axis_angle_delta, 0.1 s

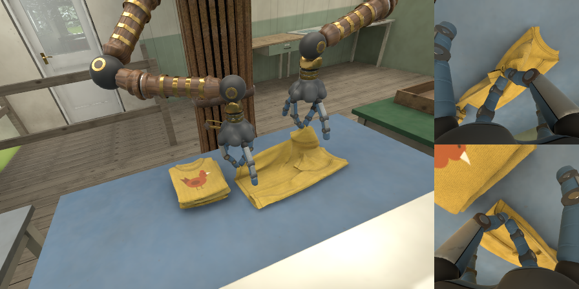R 490 -185 81, 0 1 -100, -3 100 1, 0, tips 0 -9 180, 116 0 177, 0 9 179, -116 0 177. L 471 108 153, 0 0 -100, -4 100 0, 0, tips 0 8 180, 116 0 177, -1 -10 180, -115 0 177. Base. Camera 1093 -437 586, -81 24 -54, 35 93 -11

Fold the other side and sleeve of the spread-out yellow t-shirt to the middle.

right position: 0.3 0.0 -0.2; rotation: -0.16 0.11 -0.98 0.1; gripper: 0.0; thumb: 0.0 2.4 -1.6; index: 0.1 0.0 0.0; middle: 0.0 -3.1 -2.2; ring: 0.0 0.0 0.0
left position: 0.2 0.1 -0.4; rotation: 0.01 0.05 -1.00 1.0; thumb: 0.0 -2.2 -1.4; index: 0.0 0.0 0.0; middle: 0.0 3.2 -2.2; ring: 0.0 0.0 0.0
base: 0.0 0.0 0.0
